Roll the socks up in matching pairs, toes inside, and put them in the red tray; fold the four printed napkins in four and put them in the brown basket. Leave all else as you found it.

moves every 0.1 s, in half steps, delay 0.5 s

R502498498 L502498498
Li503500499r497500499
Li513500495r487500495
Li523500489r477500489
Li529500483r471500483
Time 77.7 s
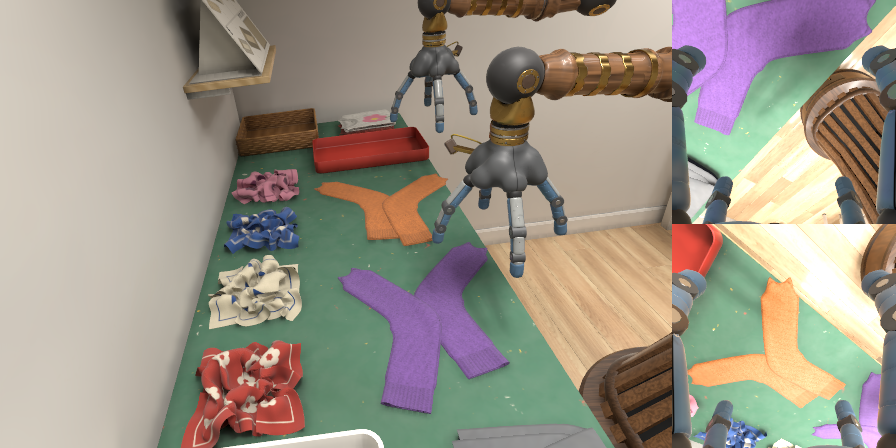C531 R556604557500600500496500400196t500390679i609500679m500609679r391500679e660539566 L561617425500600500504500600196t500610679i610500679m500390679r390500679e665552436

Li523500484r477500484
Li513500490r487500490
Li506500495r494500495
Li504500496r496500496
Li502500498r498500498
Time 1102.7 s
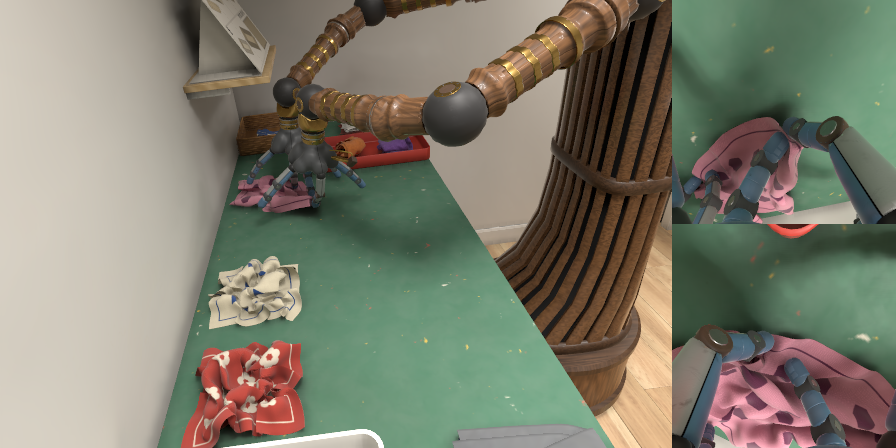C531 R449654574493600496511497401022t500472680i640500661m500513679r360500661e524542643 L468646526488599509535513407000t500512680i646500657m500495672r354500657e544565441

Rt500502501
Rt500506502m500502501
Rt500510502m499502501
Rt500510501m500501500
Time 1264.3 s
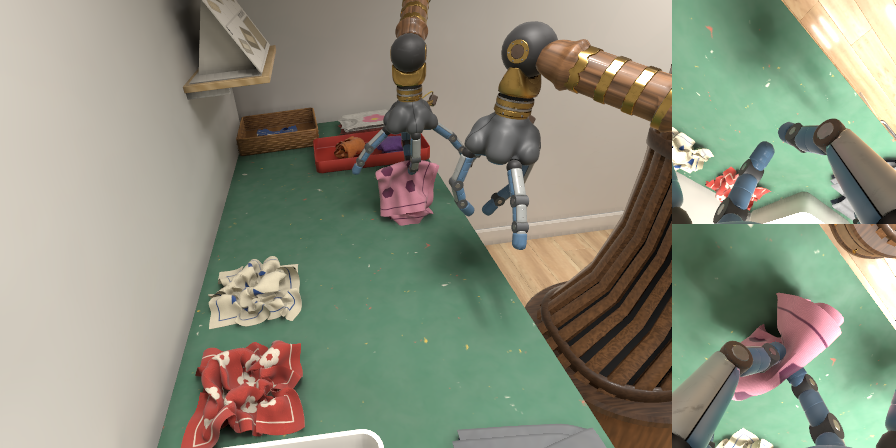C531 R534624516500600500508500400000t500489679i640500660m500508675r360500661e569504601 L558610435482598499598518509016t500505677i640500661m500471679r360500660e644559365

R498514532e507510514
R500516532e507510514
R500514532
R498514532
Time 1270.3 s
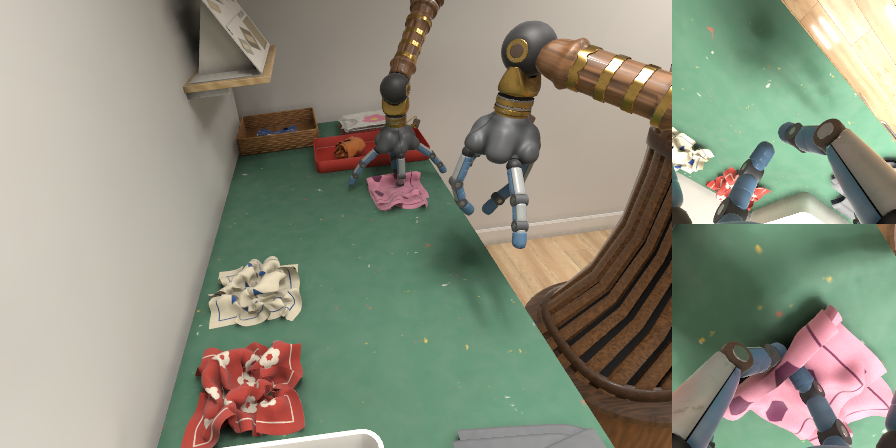C531 R530655561500600504508504400012t500490679i640500660m500522675r360500661e581518621 L558610435482598499598518508016t500505677i640500661m500471679r360500660e644558364

Rm500512502
Rm500512502
hold
Rm500508501
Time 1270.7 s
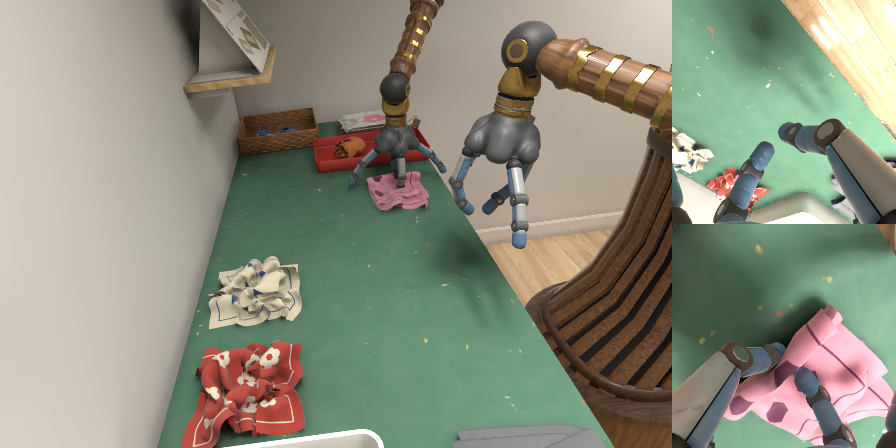C531 R530655561500600504508504400025t500490679i640500660m500535677r360500661e581518621 L558610435482598499598518508016t500505677i640500661m500471679r360500660e644558364

hold
hold
hold
hold
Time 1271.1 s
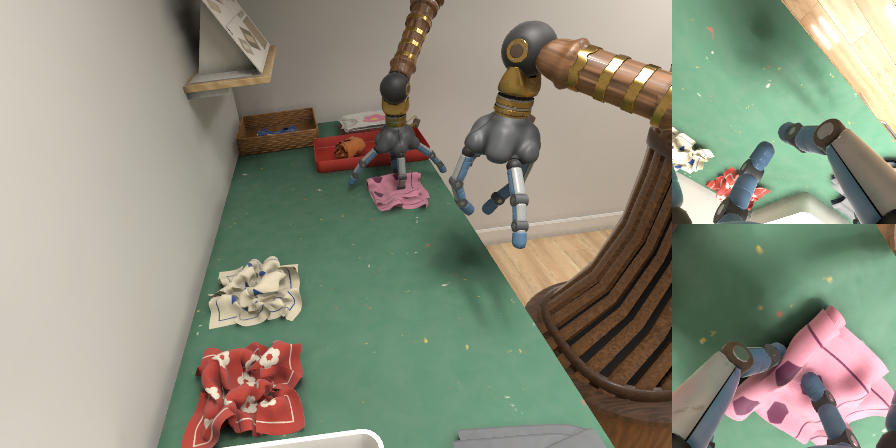C531 R530654561500600504508504400035t500490679i640500660m500545678r360500661e581518621 L558610435482598499598518508016t500505677i640500661m500471679r360500660e644558364

R502494502
R502490506
R503488508
R502486506
R502476504e496482502
R500466502e496476504
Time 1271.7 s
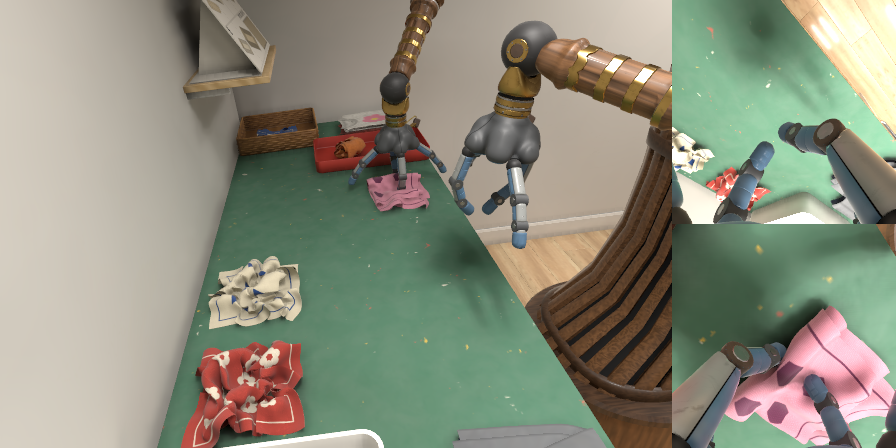C531 R530654561500600504508504400037t500490679i640500660m500547678r360500661e581518621 L558610435482598499598518508016t500505677i640500661m500471679r360500660e644558364

R500460500e498478506
R502460500e498476506
R502462500e496476502
R502464500
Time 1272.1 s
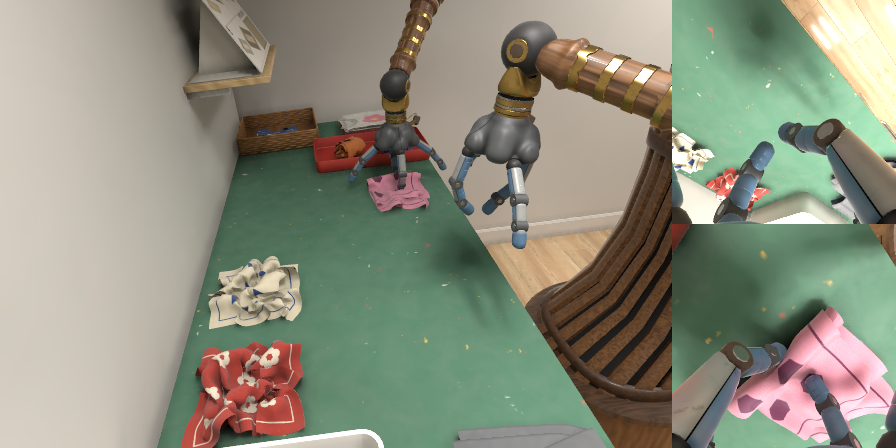C531 R530652562500600504508504400040t500490679i640500660m500550679r360500661e582515623 L558610435482598499598518508016t500505677i640500661m500471679r360500660e644558364

R502478500
R502492502
hold
hold
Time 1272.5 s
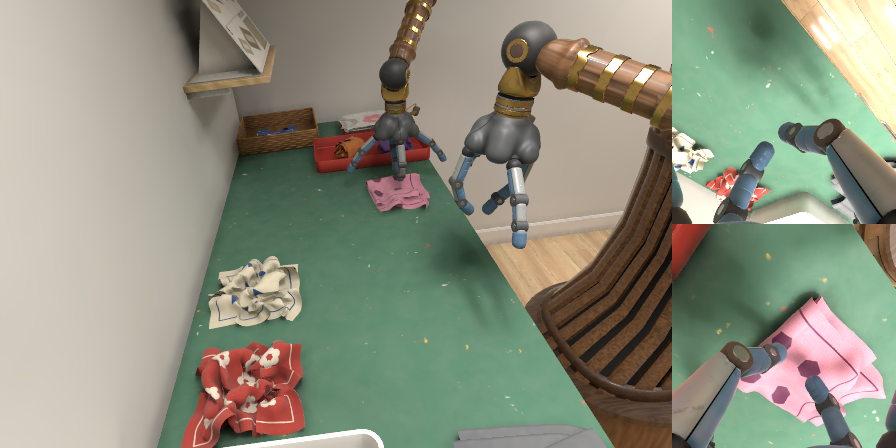C531 R530643562499600504508504400040t500490679i640500660m500550679r360500661e581508625 L558610435482598499598518508016t500505677i640500661m500471679r360500660e644558364

Rt500490500i499500500m500512500r501500500
Ri488500509m500517502r512500509
Rt500492498i486500509m500517502r514500510
R502498500t500473508i484500510m500517501r516500510
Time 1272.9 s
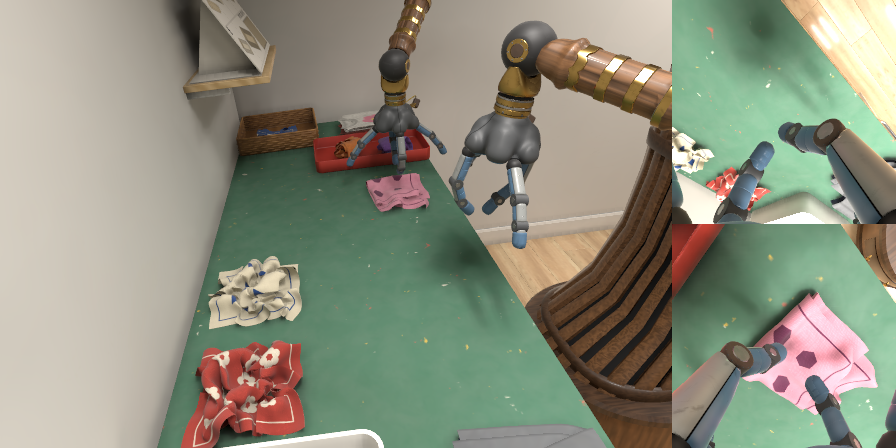C531 R530640562500600504508504400040t500490679i640500660m500550679r360500661e582507626 L558610435482598499598518508016t500505677i640500661m500471679r360500660e644558364

Rt500473508i483500509m500518500r517500509
Rt500473507i483500508m500518499r517500508
Rt500472503i483500507m500518498r517500507
Rt500471501i482500506m500518497r518500506
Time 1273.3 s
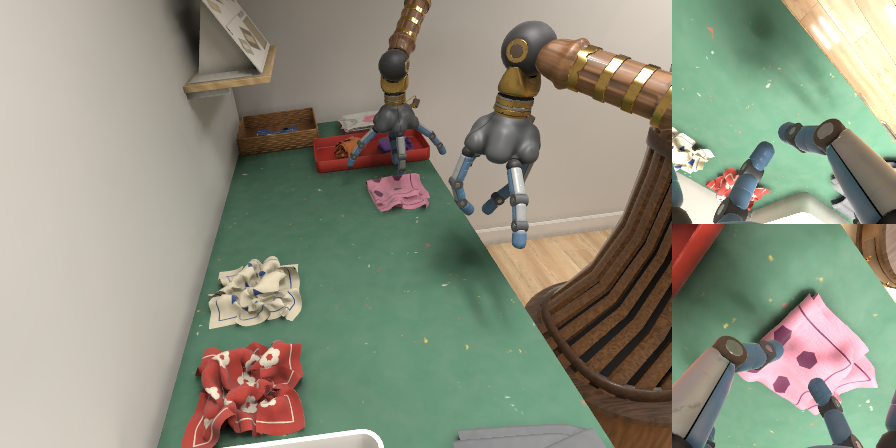C531 R530640562500600504508504400060t500482679i634500665m500562680r365500665e582507626 L558610435482598499598518508016t500505677i640500661m500471679r360500660e644558364

Rt500471500i482500505m500518497r518500505
Rt500471497i482500504m500517496r518500504
Rt500472495i484500503m500513497r515500503
Rt500472492i487500501m500511497r512500501
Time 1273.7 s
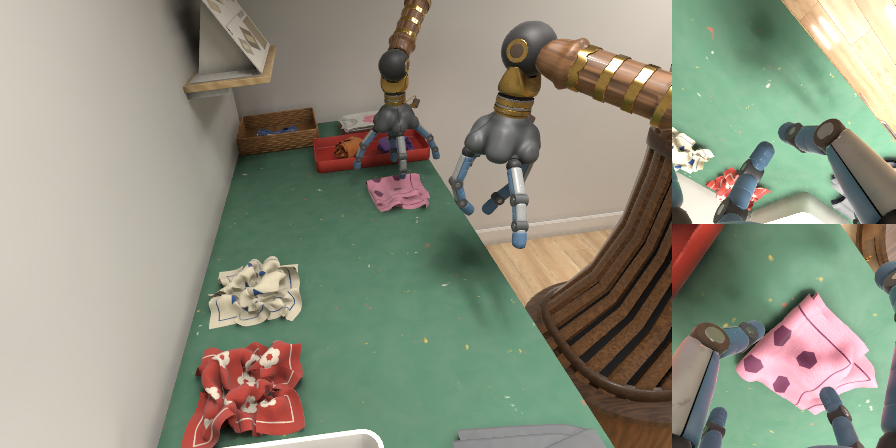C531 R530640562500600504508504400112t500452687i614500676m500583680r386500676e582507626 L558610435482598499598518508016t500505677i640500661m500471679r360500660e644558364

R502498496t500473490i490500500m500508498r509500500
R505500480498500500500t500474488i492500500m500507498r507500499
R508502461t500481490i493500499m500506499r506500499
R507502453498500500500t500490494i494500499m500505499r506500499
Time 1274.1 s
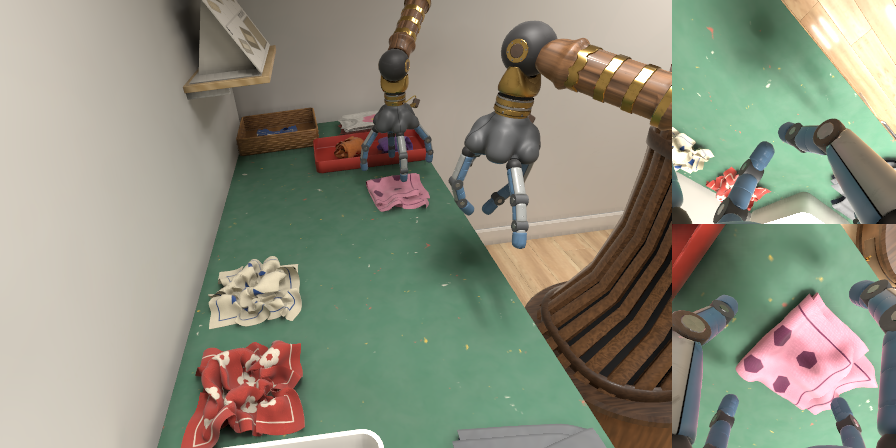C531 R530640562500600504508504400172t500413686i592500682m500604676r408500682e582507626 L558610435482598499598518508016t500505677i640500661m500471679r360500660e644558364

R507502451t500497498i495500499m500505499r506500499e484512469 L502500500
R507504451498500500500i495500498m500506498r506500499e484508469
R507504453496500500500t500501500i495500498m500506498r506500498
R507502453496500500500i495500498r505500498
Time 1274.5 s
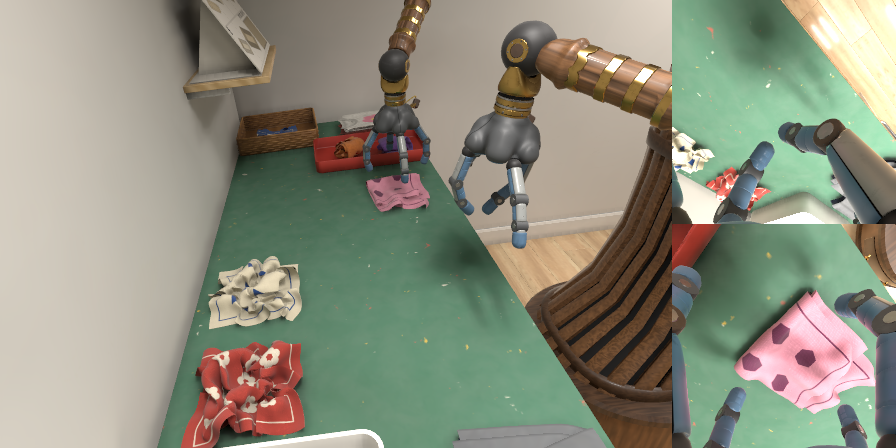C531 R530640559500600503508503400196t500378674i579500682m500615674r420500682e581508624 L558610435482598499598518508016t500505677i640500661m500471679r360500660e644558364

R507504457t500501500i496500499r505500498
R506514474
R503526492498500502500
R502532502e501522490
